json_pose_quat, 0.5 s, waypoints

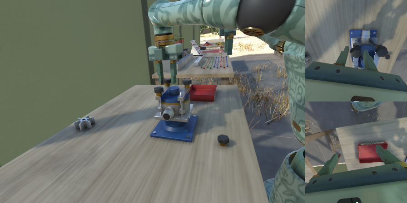R 399 -244 214, 0 0 -100, 0 100 0, 110. L 644 126 168, 0 0 -100, -95 32 0, 41. Base. Camera 517 686 309, 30 -88 -36, -95 -28 -11
{"right": {"position": [0.399, -0.244, 0.214], "rotation": [0.001, 0.000, -1.000, 0.000], "gripper": 0.110}, "left": {"position": [0.644, 0.126, 0.168], "rotation": [0.002, 0.584, -0.811, 0.001], "gripper": 0.041}, "base": [0.000, 0.000, 0.000]}

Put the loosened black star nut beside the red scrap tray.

{"right": {"position": [0.398, -0.244, 0.213]}, "left": {"rotation": [0.002, 0.545, -0.838, 0.001], "gripper": 0.001}, "base": [0.001, 0.000, 0.000]}
